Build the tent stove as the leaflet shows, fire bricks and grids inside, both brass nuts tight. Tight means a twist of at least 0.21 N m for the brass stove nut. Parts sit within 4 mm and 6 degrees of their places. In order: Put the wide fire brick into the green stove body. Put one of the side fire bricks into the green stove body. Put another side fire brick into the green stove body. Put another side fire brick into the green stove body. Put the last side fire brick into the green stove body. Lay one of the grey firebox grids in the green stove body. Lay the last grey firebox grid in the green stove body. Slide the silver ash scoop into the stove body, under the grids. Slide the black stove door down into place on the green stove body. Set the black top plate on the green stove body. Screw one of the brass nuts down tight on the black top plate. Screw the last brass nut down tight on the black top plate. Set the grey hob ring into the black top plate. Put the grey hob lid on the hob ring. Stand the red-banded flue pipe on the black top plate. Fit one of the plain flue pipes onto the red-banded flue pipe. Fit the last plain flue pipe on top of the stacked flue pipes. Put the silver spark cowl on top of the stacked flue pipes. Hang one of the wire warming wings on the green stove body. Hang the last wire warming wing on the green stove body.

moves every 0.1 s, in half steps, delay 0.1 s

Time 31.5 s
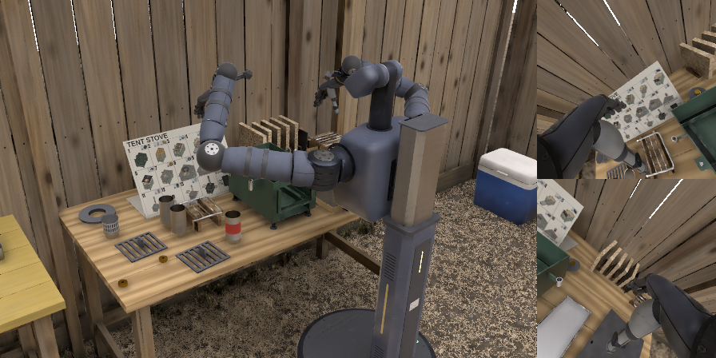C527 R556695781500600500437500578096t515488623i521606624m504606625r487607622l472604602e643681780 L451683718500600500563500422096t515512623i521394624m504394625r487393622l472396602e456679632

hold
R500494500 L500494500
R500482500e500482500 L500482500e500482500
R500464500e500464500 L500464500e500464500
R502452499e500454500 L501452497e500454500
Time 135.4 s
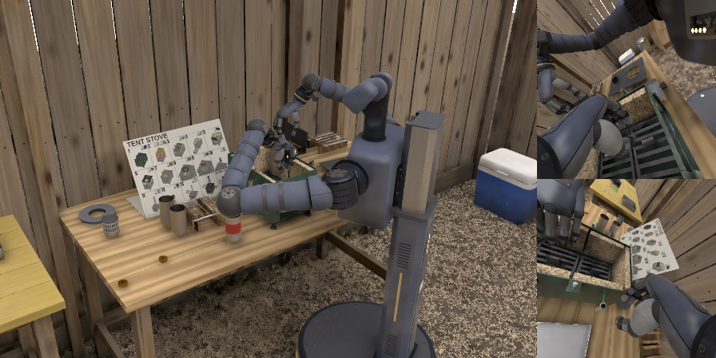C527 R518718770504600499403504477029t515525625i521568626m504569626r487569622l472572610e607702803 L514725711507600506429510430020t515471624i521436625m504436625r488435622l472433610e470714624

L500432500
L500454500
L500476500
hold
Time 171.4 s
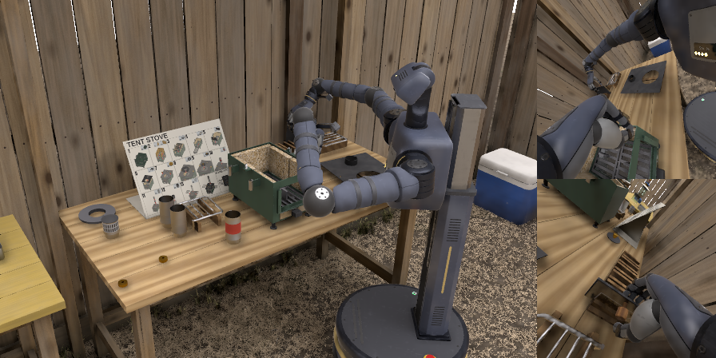C527 R536753865494600496418493443052t514513624i521580625m504581625r488581622l472583609e614702832 L541712703504600509465510407000t515459624i519450625m506457572r490460563l479461557e535704609

Rt501501500i500499500m500499500r500499500l500498500 Lm500500497r500500497l500500498
Rt501509500i500491500m500491500r500491500l500490500 Lm500500497r500499498l500499498
Rt500512500i500488500m500488500r500488500l500487500 Li501502499m500499498
Rt500511500i500488500m500488500r500488500l500488500 Lt501496498m500499500l500499500
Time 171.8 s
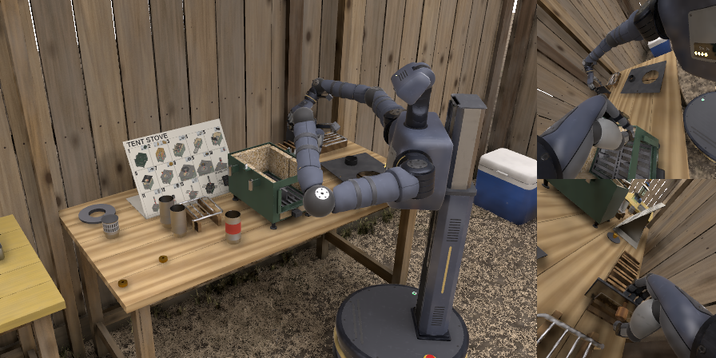C527 R536753865494600496418493443042t515518624i521575626m504576625r488576622l472576609e614702832 L541712703504600509465510407000t514461624i517450625m506457568r490459560l479460554e535704609

Rt500509500i500494500m500495500r500494500l500495500 Lt500497499i500500499r500500501l500501501
Rt501507499i500496499m500499499r500498499l500497500 Lm500500502r500500502l500501502
Rt502522494i499490497m500496498r500496499l501499500 Lt501495499i500500499
Rt503535486i499483494m500492496r500495498l501498500
Rt504537486i499481494m500491497 Li500499500
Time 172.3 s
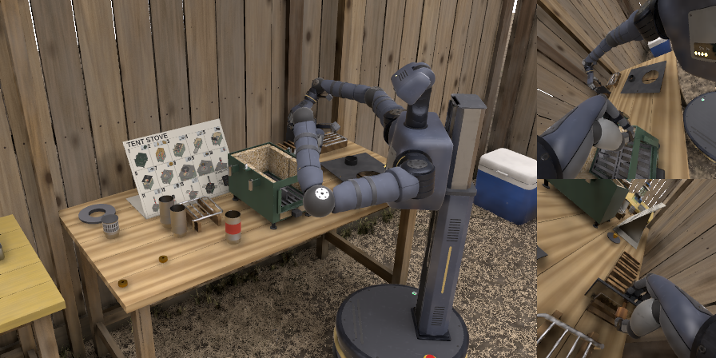C527 R536753865494600496418493443032t515523625i521569625m504570625r488570622l472569609e614702832 L541712703504600509465510407000t514462624i518452625m506456569r490459562l478460556e535704609

R500486500t504538485i499479493m500488496l500498500 Lt500496498m500500501
R500468500
R498442490l500497500 Lr500500501
R494420474498506501500t503536486 Lt500495499r499500500
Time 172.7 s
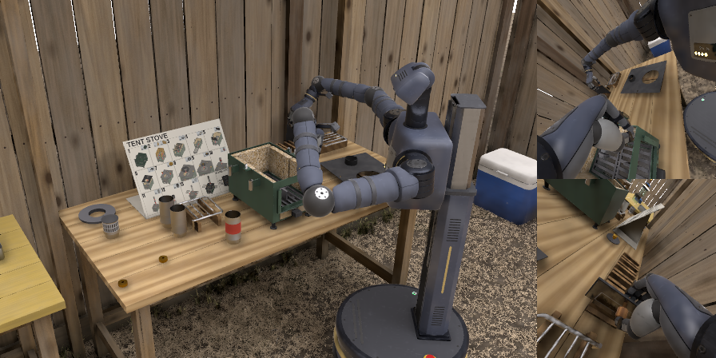C527 R536750865495600496418494443031t516523624i520569625m504569625r487569621l472569609e614701832 L541712703504600509465510407000t514463624i518452625m506456570r490459562l478460556e535705609

R485416450498512501500 Lt501495499m500500499
R476424425498516501500t501534487i501479494m501490497l500498500 Lr500500499l500500499
R471432412498520501500 Lm500500498r500500499
R472434409498520501500t500533488i500480494r501497500
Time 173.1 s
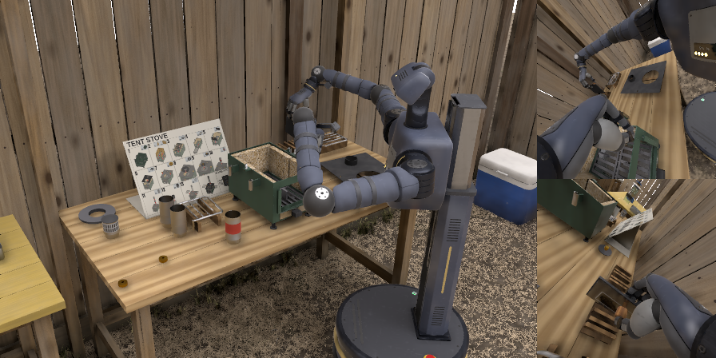C527 R532734853494600496413493451031t517523624i521570626m504569625r487568621l472567609e620699832 L541712703504600509465510407000t514462624i518451625m506456569r490459562l478460556e535704609

R472434407496520502500t500532488l501497499
R472434407496520502500t500531489i499481494m500491497
R472436407496522502500t499530489r500496499 Lt500496498
R472436409498520501500t499530490i500482495l500499500
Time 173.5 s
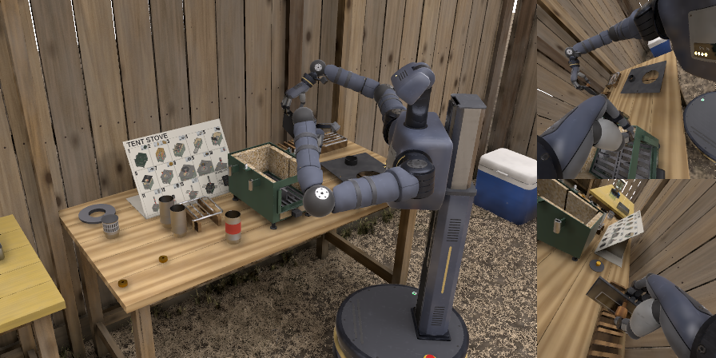C527 R526720834493600496407492464031t517523624i520570626m504569625r488568622l472567609e624699832 L541712703504600509465510407000t514462624i518451625m506456568r490459561l478460555e535704609

R471436410498520501500
R470436408496520500500e462484500 Li501499500e498500501
R472436407496520500500t498529490e455478495
R472436409496520502500e448474494 Lr500499499
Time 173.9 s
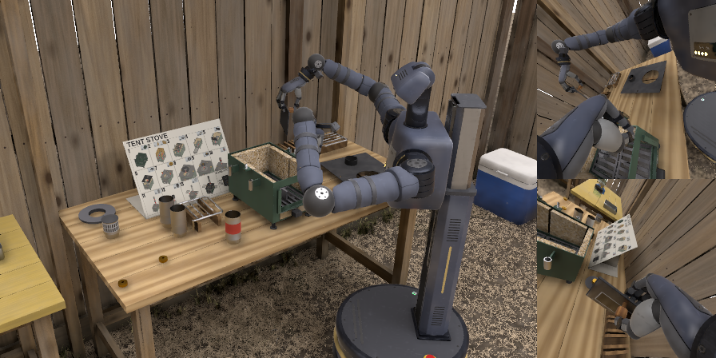C527 R519707814493600495403492479031t517523624i521569626m504569625r488568622l472567609e618697832 L541711703504600509465510407000t514463624i518452625m506456568r490459561l478460555e535705609

R472436409498520501500 Li500498500
R472436409498520501500 Li500498500
R473438411498520501500 Li500498500
R474442417498520501500 Li500498500
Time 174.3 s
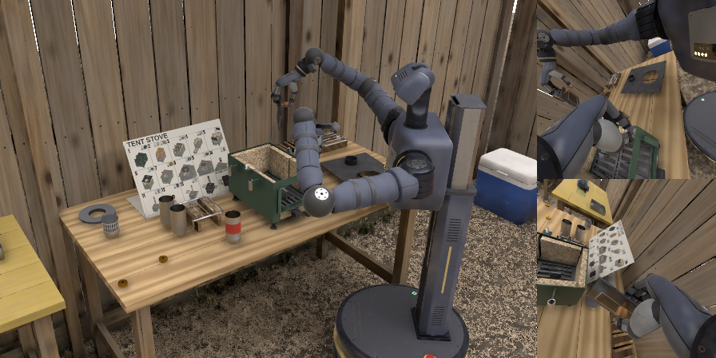C527 R513695795492600495401492494031t516523624i521569626m504569625r488568622l472567609e605691830 L541712703504600509465510407000t514462623i519452625m506456568r490458561l478460555e535705609

R479450432498516501500 Li500498500
R485464450498510501500t498529490i500483495m501492497r500497499 Li500498500
R493478470498506501500 Li500498500
R499488489 Li500498500
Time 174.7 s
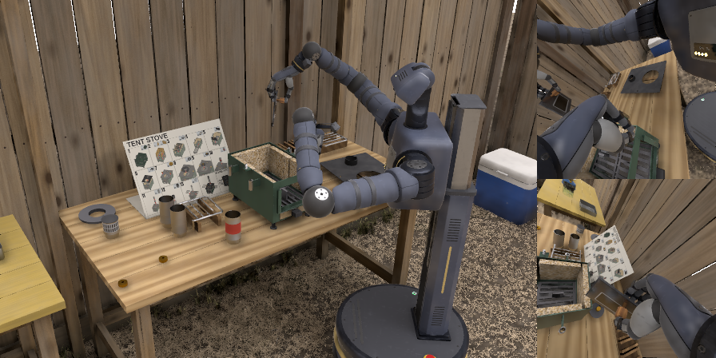C527 R509686781491600495400492504031t516523624i521569626m504569625r487569622l472567609e592683825 L541712703504600509465510407000t514462623i519452625m506456568r490458560l478460555e535705609

Li500498500
Li500498500
Li500498500
R500494500e504490500 L502496499i500498500
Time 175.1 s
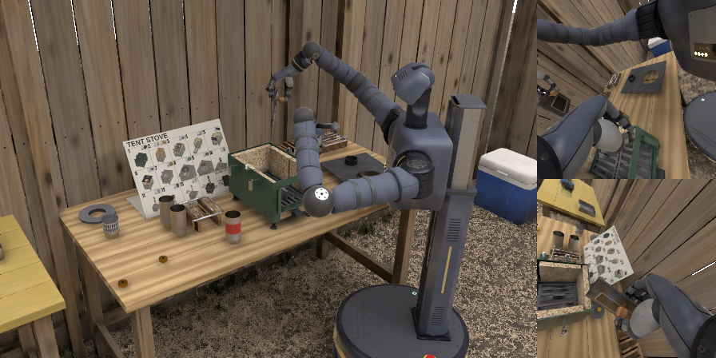C527 R509685781491599495400492505031t516523624i521569626m504569625r487569622l472568609e591683824 L541712703504600509465510407000t514462623i519452625m506456568r490458560l478460555e535705609

R500486500e504484500 L502490499i500498500e501486497
R502476499e500478500 L502480499i500498500e501478497
R504468498e500470500 L502472499i500498500e500470500
R502460499e500462500 L502462499i500498500e500464500
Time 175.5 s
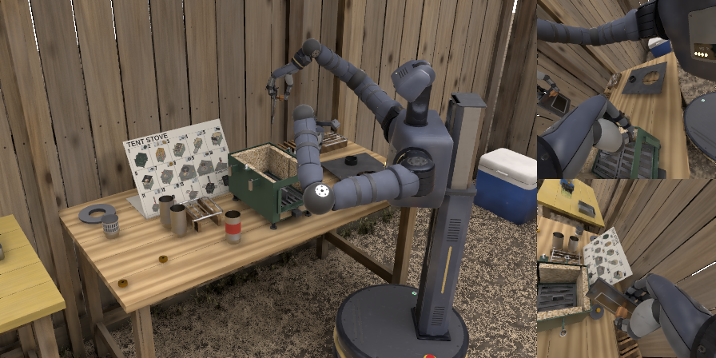C527 R509682781491599495400492505031t516523624i521569626m504569625r487569622l472568609e591680824 L541708703504600509465510407000t514462623i519452625m506456568r490458560l478460555e535702609

R502452499t497529490e499456498 L502454499i500498500e500456500
R502442499e496452495 L502446499e499452503
R502450499e496458497 L501456497e499460503
R501458497e497462499 L499462498e500462500
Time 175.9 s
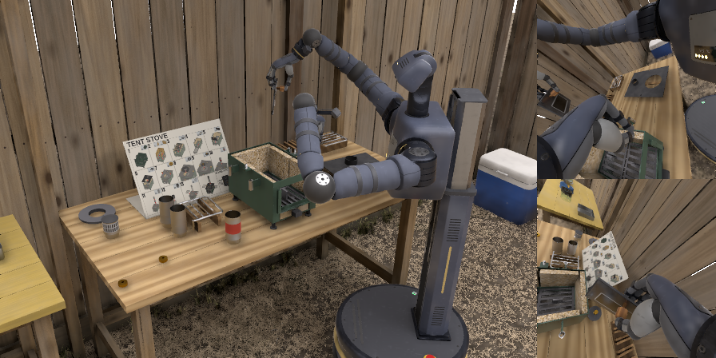C527 R509672781491599495400492505031t515523624i521569626m504569625r487569622l472568609e591671824 L541698703504600509465510407000t514462623i519452625m506456568r490458560l478460555e535693609

R501460497e500462500 L500462500e500462500
R502458499e500460500 L502462499i500498500e500462500
R502456499e500458500 L504460498i500498500e500460500
R502454499e500456500 L502456499i500498500e500458500
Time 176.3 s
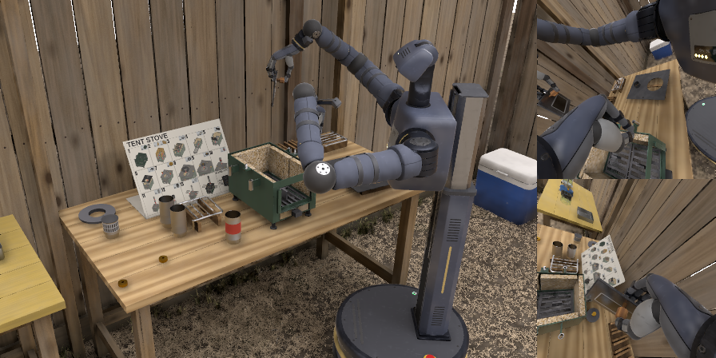C527 R509664781491599495400492505031t515523624i521569626m504569625r487569622l472568609e591663824 L541690703504600509465510407000t514462623i519452625m506456568r490458560l478460555e535685610

R502452499e500456500 L500456500t501497499e500456500
R502450499e499456498 L500456500e500456500
R502458499e500460500 L502462499t500497499e500462500
R502458499e500460500 L502460499e500462500
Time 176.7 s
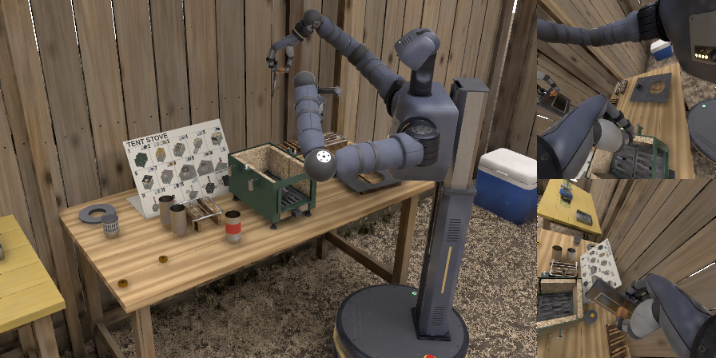C527 R509654781491599495400492505031t515523624i521569626m504569625r487569622l472568609e591653824 L541681703504600509465510407000t514463624i519452625m506456568r490458560l478460555e535675610

R502456499e500458500 L502460499e500460500
R502454499e500458500 L502458499e500458500
R502454499e500458500 L501458497e500458500
R502454499e499458498 L501456497e500458500
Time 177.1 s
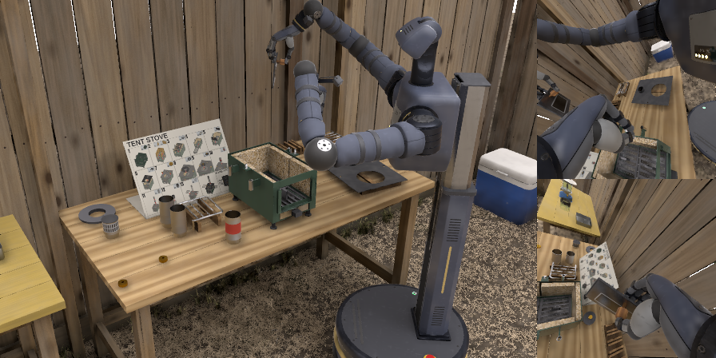C527 R509646781491599495400492505031t515523624i521569626m504569625r487569622l472568609e591645824 L541672703504600509465510407000t514463624i519452625m506456568r490458560l478460555e535667610

R502460499e500462500 L502464499e500464500
R501458497e500460500 L502462499e500462500
R502458499e500458500 L502460499t500496499e500460500
R504454498e500458500 L502458499e500458500
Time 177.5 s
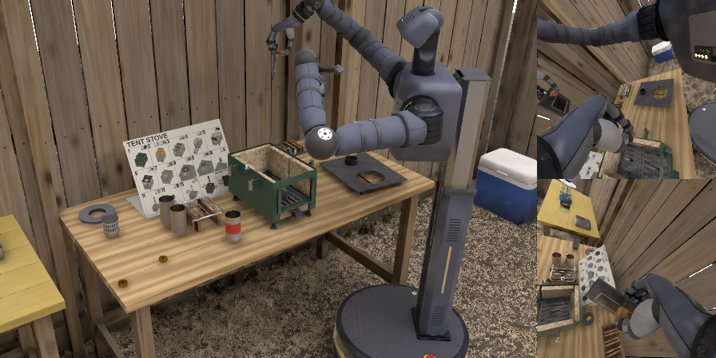C527 R509637781491599495400492505031t515523624i521569626m504569625r487569622l472568609e591636824 L541663703504600509465510407000t514463624i519452625m506456568r490458560l478460555e535658610

R504454498e500458500 L502458499e500458500
R502454499e499456498 L502458499e500458500
R502456499e499460498 L502460499e500462500
R502462499e500464500 L501466497e500466500
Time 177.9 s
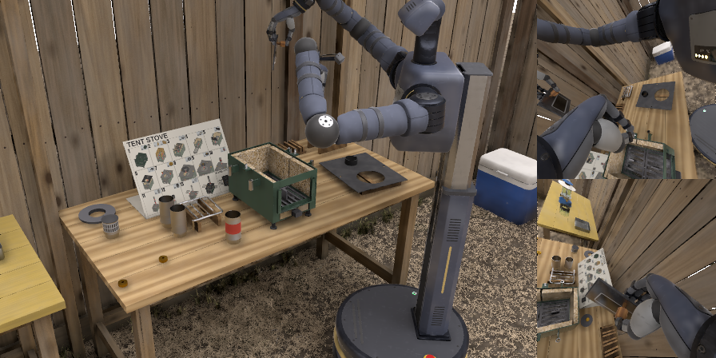C527 R509628781491599495400492505031t515523624i521569626m504569625r487569622l472568609e591627824 L541655703504600509465510407000t514463624i519452625m506456568r490458560l478460555e535649610

R501472497e504466503 L501474497e501470497
R502482499e504478503 L502486499e501480497
R502490499
hold
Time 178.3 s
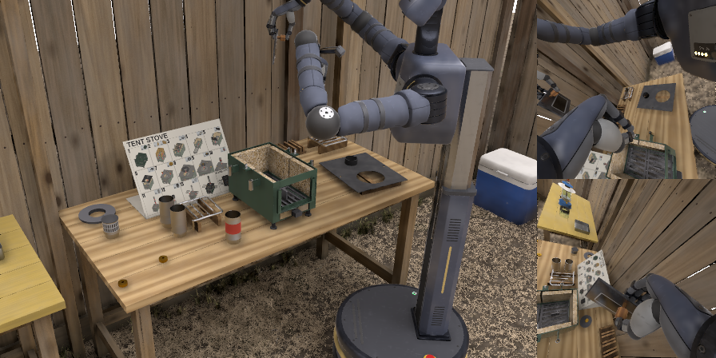C527 R509624781491599495400492505031t515523624i521569626m504569625r487569622l472568609e592620824 L541650703504600509465510407000t514463624i519452625m506456568r490458560l478460555e535643609

hold
hold
hold
Li500498500 B500500499
B500500491
